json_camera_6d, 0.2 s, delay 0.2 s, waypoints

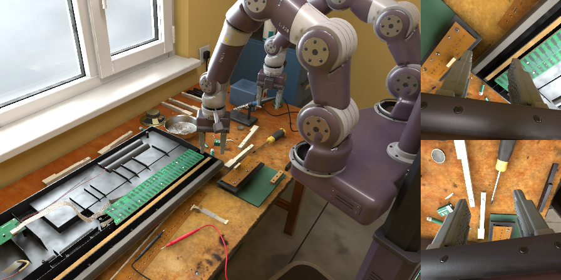R 219 -140 1289, -3 82 57, 93 23 -29, 60. L 6 26 1046, -2 82 58, -100 -5 3, 50. Base. Camera 1553, 4 -82 -57
{"right": {"position": [0.219, -0.140, 1.289], "rotation": [0.372, -0.519, 0.770, 0.928, 0.231, -0.293], "gripper": 0.060}, "left": {"position": [0.006, 0.026, 1.046], "rotation": [-0.048, 0.574, -0.818, -0.999, -0.046, 0.026], "gripper": 0.050}, "base": [0.000, 0.000, 0.000]}

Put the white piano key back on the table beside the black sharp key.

{"right": {"position": [0.156, -0.073, 1.260], "rotation": [0.474, -0.483, 0.736, 0.880, 0.291, -0.376], "gripper": 0.060}, "left": {"position": [-0.036, 0.064, 0.979], "rotation": [0.377, 0.535, -0.756, -0.926, 0.194, -0.325], "gripper": 0.050}, "base": [0.000, 0.000, 0.000]}
